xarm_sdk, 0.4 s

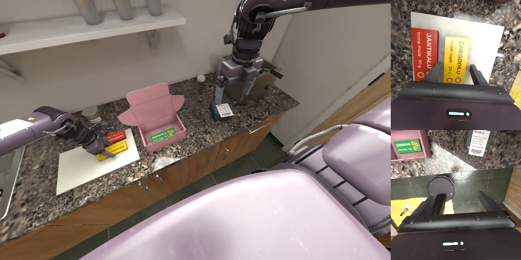R 385 -313 334, 0 0 -100, 0 -100 0, 110. L 588 209 38, 1 -21 -98, -100 -6 0, 70. Base. Camera 122 -33 631, 52 -27 -81, -45 -89 0
right.set_servo_cartesian([384.9, -313.0, 333.8, -179.9, 0.2, 0.0])
right.set_gripper_position(850)
left.set_servo_cartesian([588.0, 209.4, 37.8, 179.8, -12.0, -86.3])
left.set_gripper_position(541)
base.move(0.0, 0.0, 0.0)

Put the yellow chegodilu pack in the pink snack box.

right.set_servo_cartesian([384.2, -313.4, 334.1, -179.9, 0.1, 0.0])
left.set_servo_cartesian([587.7, 210.1, 28.6, 180.0, -12.0, -86.1])
